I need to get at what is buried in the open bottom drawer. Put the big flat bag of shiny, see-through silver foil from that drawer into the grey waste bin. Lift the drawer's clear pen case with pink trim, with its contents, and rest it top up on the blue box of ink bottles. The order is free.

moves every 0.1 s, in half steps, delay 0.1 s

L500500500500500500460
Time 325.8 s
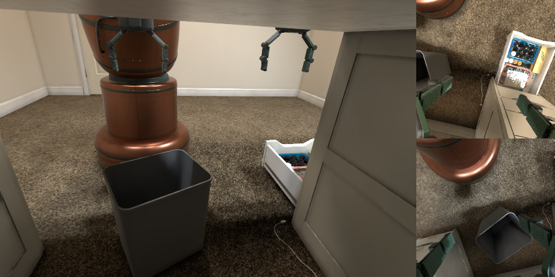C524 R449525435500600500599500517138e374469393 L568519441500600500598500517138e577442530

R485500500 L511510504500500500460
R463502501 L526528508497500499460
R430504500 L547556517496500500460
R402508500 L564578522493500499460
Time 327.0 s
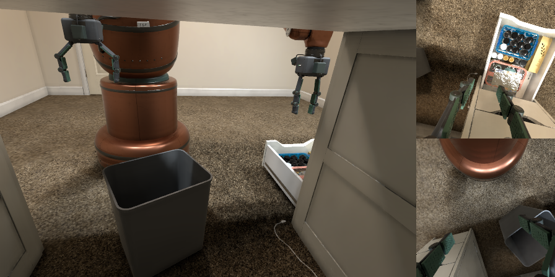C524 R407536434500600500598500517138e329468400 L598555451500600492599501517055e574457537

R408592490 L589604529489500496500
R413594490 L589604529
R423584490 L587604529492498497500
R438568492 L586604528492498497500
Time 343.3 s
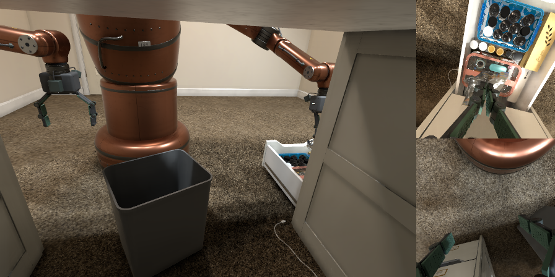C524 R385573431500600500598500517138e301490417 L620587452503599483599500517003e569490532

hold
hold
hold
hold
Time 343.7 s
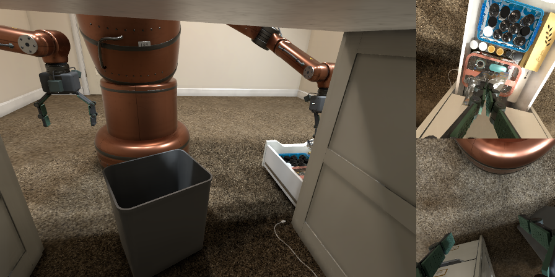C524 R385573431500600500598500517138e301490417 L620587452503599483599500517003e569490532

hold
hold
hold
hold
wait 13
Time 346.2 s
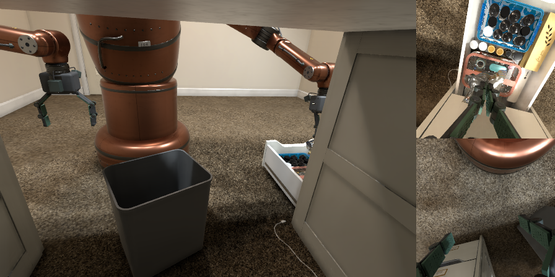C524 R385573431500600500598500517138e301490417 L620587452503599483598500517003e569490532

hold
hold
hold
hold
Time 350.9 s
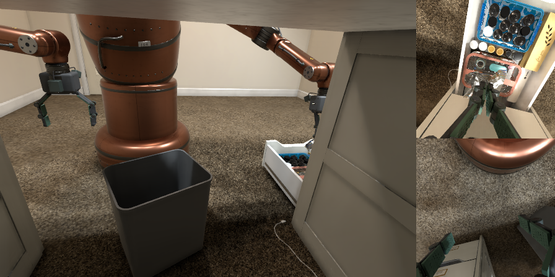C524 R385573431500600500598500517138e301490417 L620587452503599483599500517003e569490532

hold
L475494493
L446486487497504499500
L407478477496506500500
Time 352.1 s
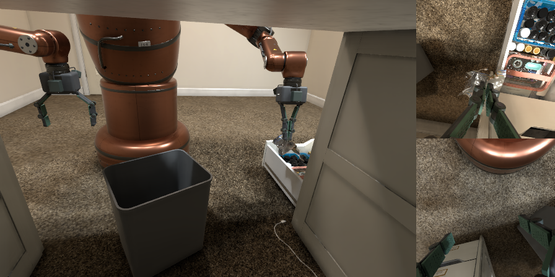C524 R385573431500600500598500517138e301490417 L580577441502597477600500508003e565490542

L366470448494510501500
L367472445494508501500
L368472442494510501500
L370472439492510501500
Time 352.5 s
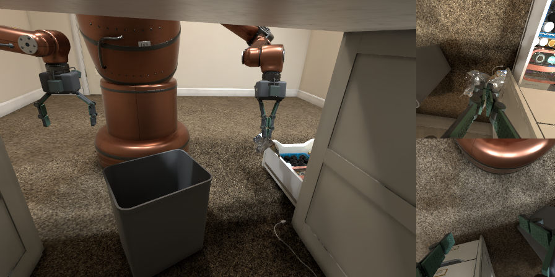C524 R385573431500600500598500517138e301490417 L557572433501597474600500503003e565495538

L372474436494510501500
L371474435495510502500
L371476435495510502500
L371478435493510503500
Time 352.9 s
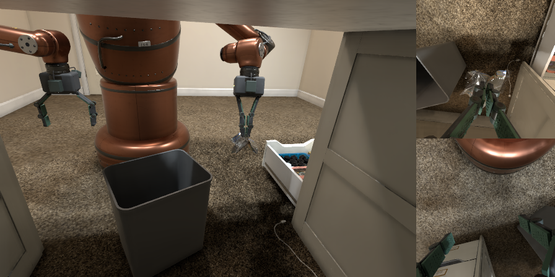C524 R385573431500600500598500517138e301490417 L536568422500596470600499498003e564503526

L369480435490510502500
L367484436488512503500
L366486439484512503500
L367490441482514504500
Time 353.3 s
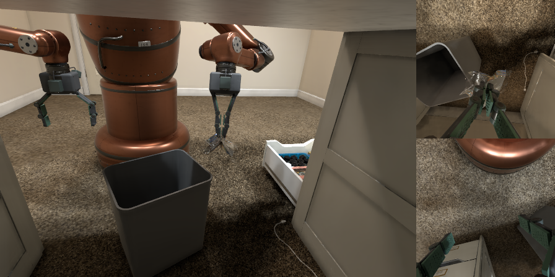C524 R385573431500600500598500517138e301490417 L514565411498594466600500492003e560515510

L367494441482514504500
L367502441482514504500
L371516441482514504500
L389542451484512503500
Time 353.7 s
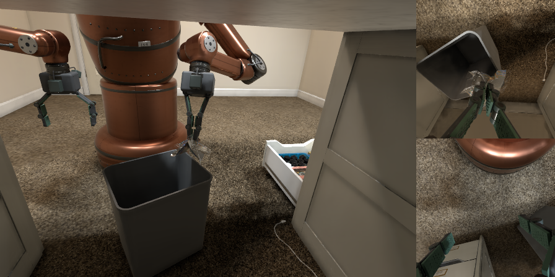C524 R385573431500600500598500517138e301490417 L492564401494590457599500485004e550527496

L410568459488508503500
L438592473
L459606481
L475614489
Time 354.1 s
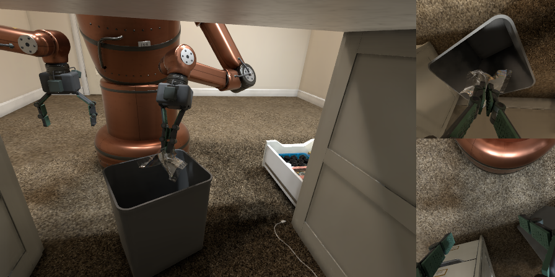C524 R385573431500600500598500517138e301490417 L475573393490587452598500480004e538535491

L484616494
L488604497
L493586499
L496554500
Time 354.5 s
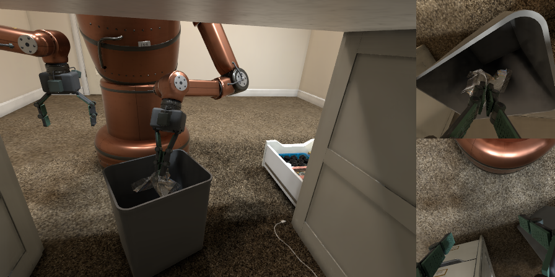C524 R385573431500600500598500517138e301490417 L471589391490587451598500479004e532539493

L500528500
hold
hold
hold
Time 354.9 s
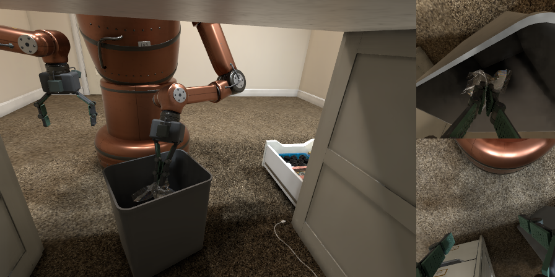C524 R385573431500600500598500517138e301490417 L470598391490587451598500479004e530540495

hold
hold
hold
hold
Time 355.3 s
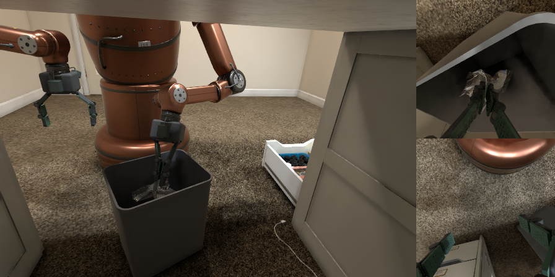C524 R385573431500600500598500517138e301490417 L471599391490587451598500479004e530540495

hold
hold
hold
hold
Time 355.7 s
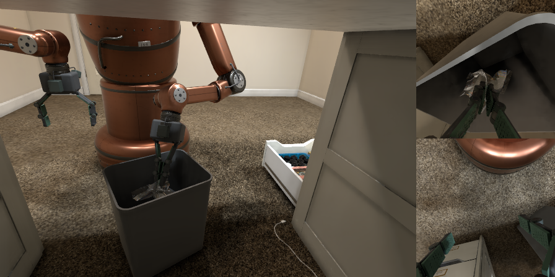C524 R385573431500600500598500517138e301490417 L471599391490587451598500479004e530540495

hold
hold
hold
hold
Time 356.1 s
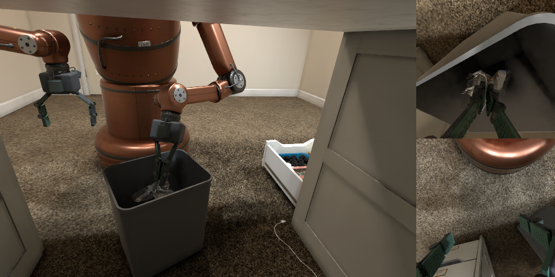C524 R385573431500600500598500517138e301490417 L471599391490587451598500479004e530540495

hold
hold
hold
hold
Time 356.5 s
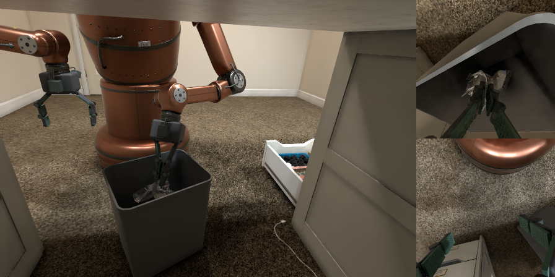C524 R385573431500600500598500517138e301490417 L471599391490587451598500479004e530540495

hold
hold
hold
hold
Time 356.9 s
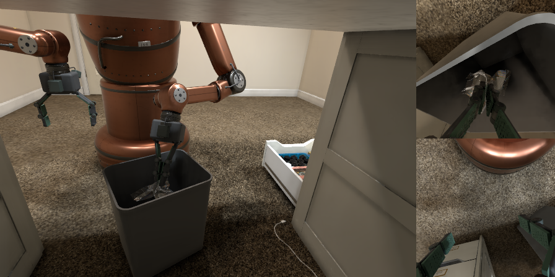C524 R385573431500600500598500517138e301490417 L471599391490587451598500479004e530540495

hold
hold
hold
hold
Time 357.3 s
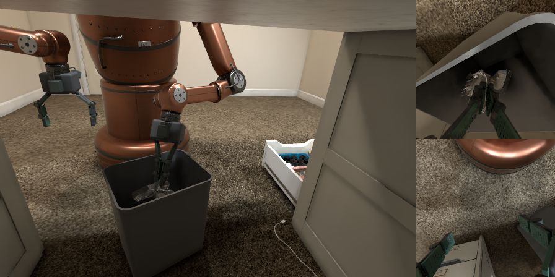C524 R385573431500600500598500517138e301490417 L471599391490587451598500479004e530540495

hold
hold
hold
hold
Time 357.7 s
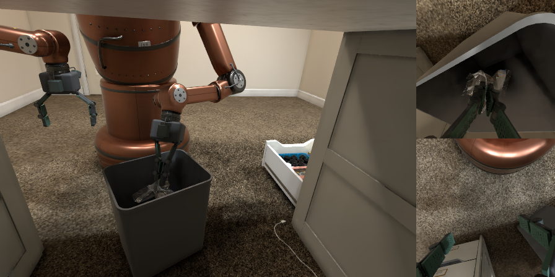C524 R385573431500600500598500517138e301490417 L471599391490587451598500479004e530540495

hold
hold
hold
hold
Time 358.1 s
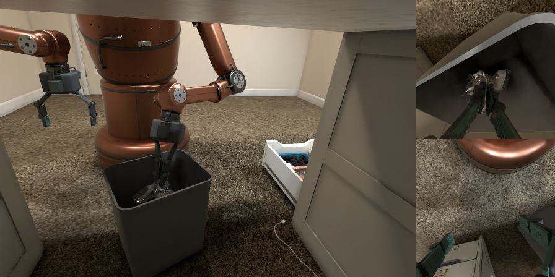C524 R385573431500600500598500517138e301490417 L471599391490587451598500479004e530540495

hold
hold
hold
hold
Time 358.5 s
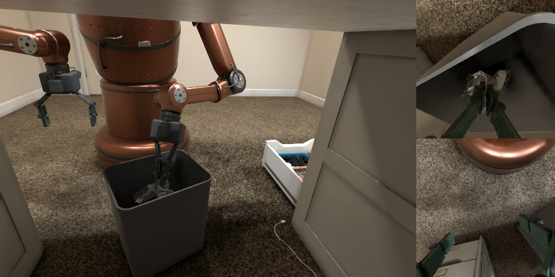C524 R385573431500600500598500517138e301490417 L471599391490587451598500479004e530540495

hold
hold
hold
hold
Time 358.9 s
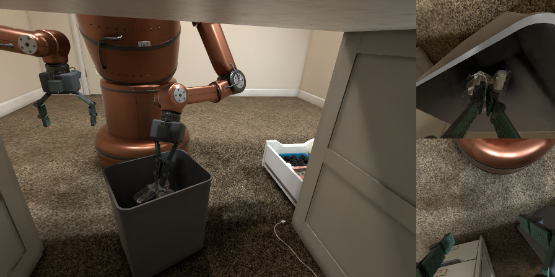C524 R385573431500600500598500517138e301490417 L471599391490587451598500479004e530540495

hold
hold
hold
hold
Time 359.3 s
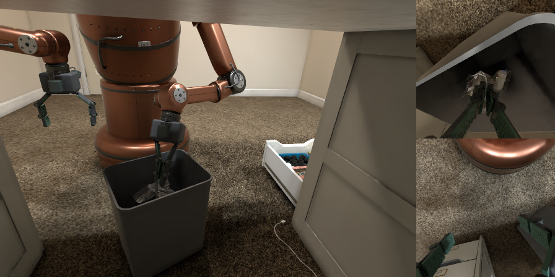C524 R385573431500600500598500517138e301490417 L471599391490587451598500479004e530540495

hold
hold
hold
hold
hold
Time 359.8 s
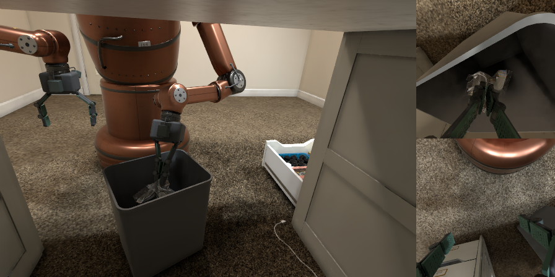C524 R385573431500600500598500517138e301490417 L471599391490587451598500479004e530540495

hold
hold
hold
hold
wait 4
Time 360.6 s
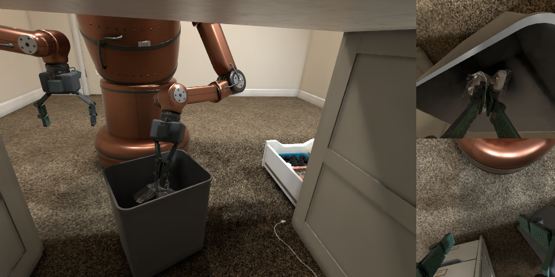C524 R385573431500600500598500517138e301490417 L471599391490587451598500479004e530540495

hold
hold
hold
hold
